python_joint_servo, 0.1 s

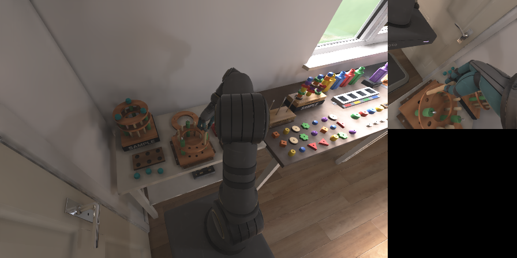R joints 0 19 -29 99 37 92 -140, 393 -61 246, 1 2 -100, -21 98 2, 3, tips 13 31 104, 20 45 105, 5 48 105. Torso joints 575. Base. Camera 12 132 743, 61 -22 -76, -34 -94 0
arm.servo_j([0.000, 0.328, -0.501, 1.729, 0.642, 1.613, -2.436])
arm.gripper.move(0.003)
arm.move_thumb(0.013, 0.031, 0.104)
arm.move_index(0.020, 0.045, 0.105)
arm.move_middle(0.005, 0.048, 0.105)
torso.move(0.575)
base.move(0.000, 0.000, 0.000)

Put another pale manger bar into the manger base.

arm.servo_j([-0.066, 0.363, -0.420, 1.642, 0.617, 1.674, -2.461])
arm.gripper.move(0.000)
arm.move_thumb(0.013, 0.040, 0.101)
arm.move_index(0.018, 0.040, 0.104)
arm.move_middle(0.005, 0.043, 0.102)
